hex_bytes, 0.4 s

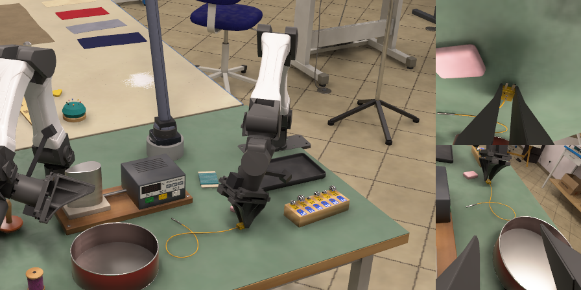R -244 816 1304, 95 31 -2, 15 -50 -86, 75. L 96 942 1376, -32 93 -20, 56 2 -83, 15. Camera 956, 2 48 88, 100 -3 0

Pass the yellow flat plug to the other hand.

8BF87099C9F07EE8DF3457857D872A8177D87ECEEE
